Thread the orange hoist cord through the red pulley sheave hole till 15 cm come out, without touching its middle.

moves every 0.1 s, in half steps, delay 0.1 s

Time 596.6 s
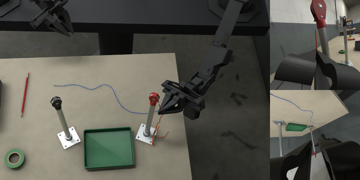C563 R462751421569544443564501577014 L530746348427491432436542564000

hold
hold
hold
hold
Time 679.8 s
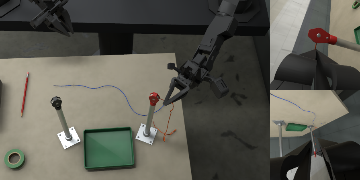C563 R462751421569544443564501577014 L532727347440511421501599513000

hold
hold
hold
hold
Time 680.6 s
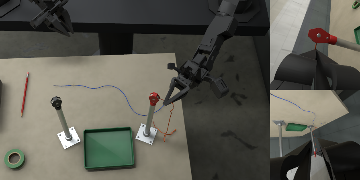C563 R462751421569544443564501577014 L532727347440511421501599513000

hold
hold
hold
hold
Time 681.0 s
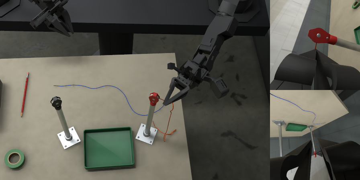C563 R462751421569544443564501577014 L532727347440511421501599513000

hold
hold
hold
L501470502495500503500
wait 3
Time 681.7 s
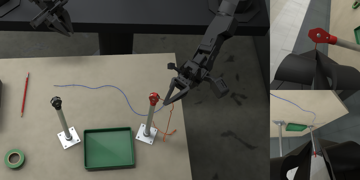C563 R462751421569544443564501577014 L532727347440511421501599513000

L501470502495500503512
hold
hold
hold
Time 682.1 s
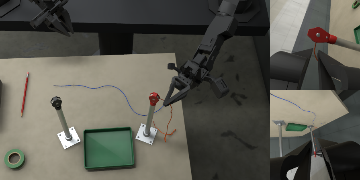C563 R462751421569544443564501577014 L533727347440511421501599513012

hold
L502460504
L503448505493500504500
L502444508491502505500
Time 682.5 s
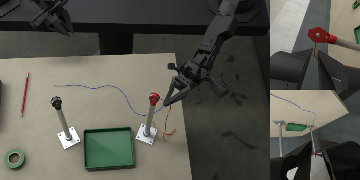C563 R462751421569544443564501577014 L532727347440512421501599514012

L499440507490502503500
L497436508488502504500
L495430507487502505500
L495424507487502505500
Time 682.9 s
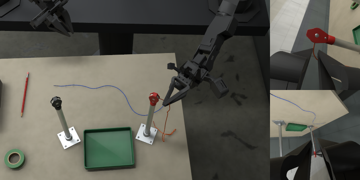C563 R462751421569544443564501577014 L532728347440512421502599514012

L494422510
L493424513
L491428513489500505500
L489434514
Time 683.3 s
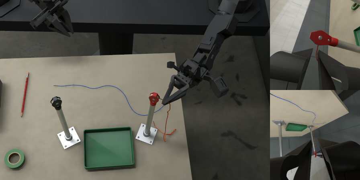C563 R462751421569544443564501577014 L531725347439512421502599513012

L489438514
hold
L493440513
hold
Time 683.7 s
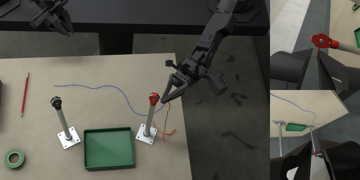C563 R462751421569544443564501577014 L531725348440512421502599513012

hold
L493440513
hold
L493440513489502505496
L493444513491504505500
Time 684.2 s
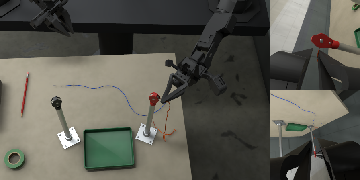C563 R462751421569544443564501577014 L531725348440511421502599513012

L493446513
L493450513492504506500
L493448513492504506500
L493452513
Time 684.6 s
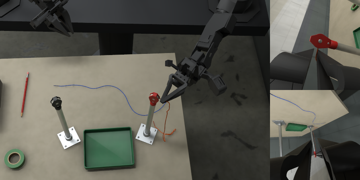C563 R462751421569544443564501577014 L530726348440512421502599514007

L492456511
L492460511493502504500
L491464509
L491466509
L490470507495502503500
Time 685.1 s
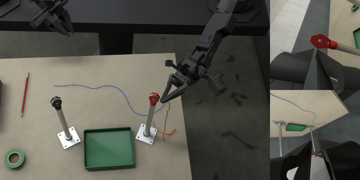C563 R462751421569544443564501577014 L530726348440512421501599514007

L488474508
L488478508
L488482508496502502500
L486486507
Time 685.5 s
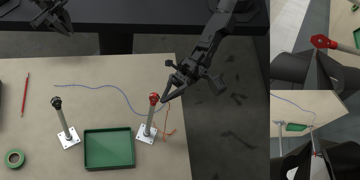C563 R462751421569544443564501577014 L530726348440512421501599514007

hold
L484488508
hold
L488490506
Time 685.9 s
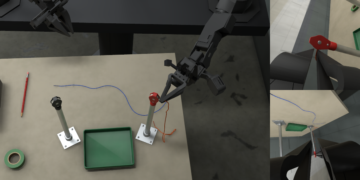C563 R462751421569544443564501577014 L530726348440512421501599514006

hold
hold
hold
hold
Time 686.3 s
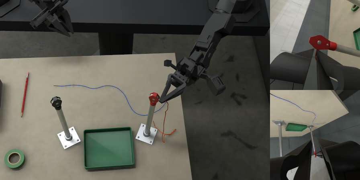C563 R462751421569544443564501577014 L530726348440512421501599514006

L488488508498504501494
hold
hold
hold
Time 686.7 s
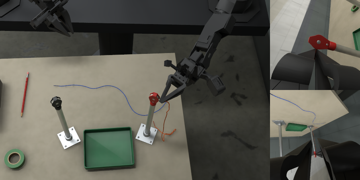C563 R462751421569544443564501577014 L530726348440512421500599516001

hold
hold
hold
hold
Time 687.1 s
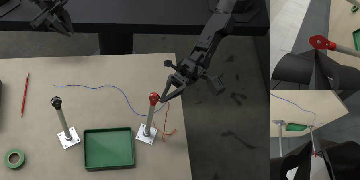C563 R462751421569544443564501577014 L530726348440512421500599515001

hold
hold
hold
L492476506494502501500
